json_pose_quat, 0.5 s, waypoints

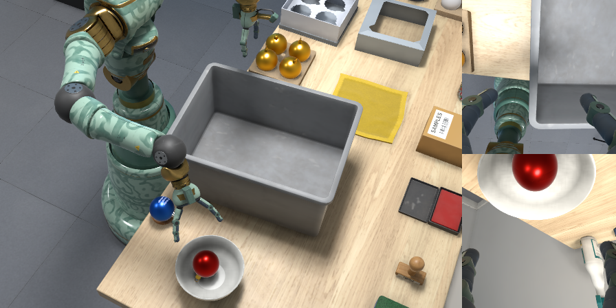R 527 -482 1062, 53 -37 -77, 57 82 0, 83, tips 0 -49 96, 0 49 97. L 436 -57 1177, 10 -6 -99, 8 -99 7, 59, tips 0 36 96, 0 -35 97. Camera 834 -908 2036, -28 52 -81, 89 46 -1
{"right": {"position": [0.527, -0.482, 1.062], "rotation": [0.326, 0.279, 0.898, -0.102], "gripper": 0.083, "thumb": [0.000, -0.049, 0.096], "index": [0.000, 0.049, 0.097]}, "left": {"position": [0.436, -0.057, 1.177], "rotation": [0.031, 0.997, 0.042, 0.049], "gripper": 0.059, "thumb": [0.000, 0.036, 0.096], "index": [0.000, -0.035, 0.097]}}

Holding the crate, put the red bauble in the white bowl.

{"right": {"position": [0.527, -0.482, 1.061], "rotation": [0.325, 0.282, 0.897, -0.101]}, "left": {"position": [0.437, -0.057, 1.191], "rotation": [0.032, 0.997, 0.042, 0.053], "thumb": [0.000, 0.035, 0.096]}}
